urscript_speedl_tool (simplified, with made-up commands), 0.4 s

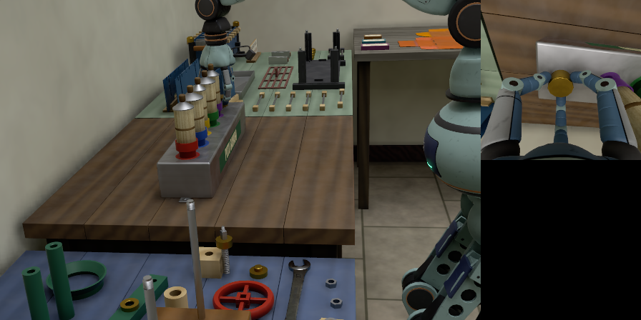R -82 444 1672, 0 100 0, -54 0 -84, 36, tips 0 -26 147, 22 12 147, -23 14 147. Base. Camera 1352, -2 35 94, 100 6 0

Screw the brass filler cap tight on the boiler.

speedl(in_tool([0.000, 0.001, 0.001, 0.00, 0.01, 2.05]), a=5)
rq_move(217)
set_thumb([0.000, 0.000, 0.000])
set_index([0.000, 0.000, 0.000])
set_middle([0.001, -0.001, -0.003])
set_base([0.000, 0.000, 0.000])
